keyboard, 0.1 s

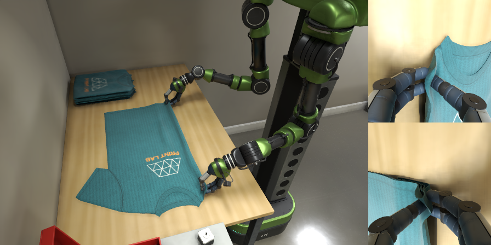R -77 870 1224, -46 88 -13, 81 47 35, 0, tips 0 -10 145, 12 4 146, -12 3 146. L 93 870 634, -45 88 -13, -87 -47 -15, 0, tips 0 7 145, 12 -10 147, -12 -9 145. Base. Camera 1716, 1 64 77, 100 -1 0

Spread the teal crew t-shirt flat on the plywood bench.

R> thumb 0 -21 12 index 0 22 9 middle 0 21 9 L> thumb 0 23 13 index 0 -20 8 middle 0 -18 7
